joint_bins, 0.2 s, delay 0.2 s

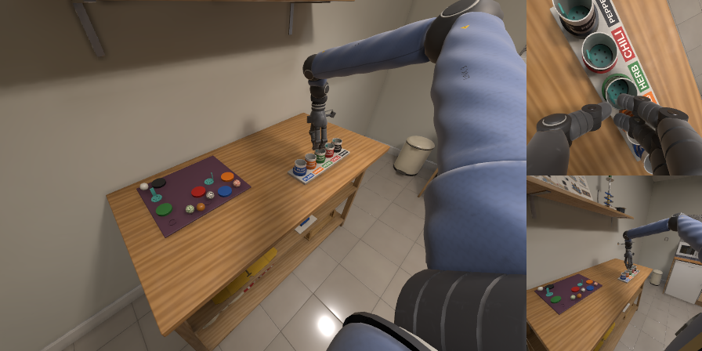R joints 120 47 -143 75 -75 26 -55, 810 -631 97, -12 -6 -99, -97 24 10, 4, tips 0 -15 176, 15 13 177, -15 10 177. Torso joints 621. Base. Head -24 40. Camera 134 -43 626, 70 -31 -64, -41 -91 0

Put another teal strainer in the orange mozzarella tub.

129 128 128 128 127 128 128 32 128 128 128 128 128 128 128 128 128 128 128 128 128 128 128
